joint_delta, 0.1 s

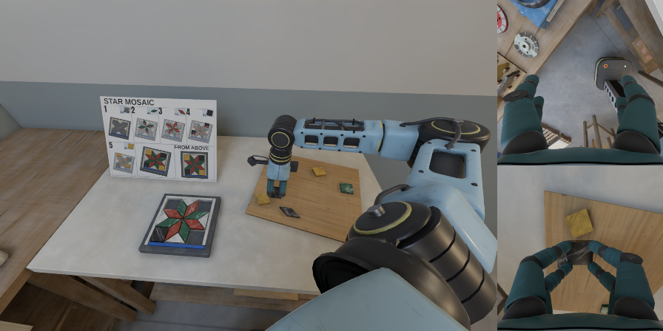R joints 32 88 -44 118 83 -81 78, 376 -384 937, -1 0 -100, 67 -75 0, 23, tips 18 -20 130, 19 20 130, -19 19 130, -19 -20 130. L joints 25 112 -10 110 -66 98 -75, 353 440 1158, 0 0 -100, 0 -100 0, 112, tips 19 66 131, 19 -66 131, -19 -66 131, -19 66 131. Torso joints 739. Base. Head -40 44. Camera 115 -53 1443, 55 -46 -70, -64 -77 0

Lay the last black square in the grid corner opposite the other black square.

R553333506470420386555485t500513495i500479491m500477490r500523490 L504500496501500500499500 B500500500
